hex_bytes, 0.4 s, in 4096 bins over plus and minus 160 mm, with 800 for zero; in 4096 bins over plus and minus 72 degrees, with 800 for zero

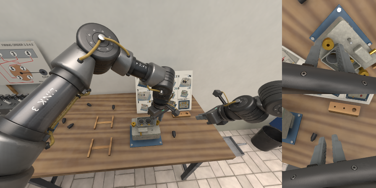R 303 439 351, -28 82 50, 87 0 49, 14. L 90 490 363, 0 100 0, -82 0 -58, 32. Base. Camera 1475, 0 63 77, 100 0 0

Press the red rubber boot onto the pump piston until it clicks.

800800800800800800E0063AA8C76D8358476A59E7800800800
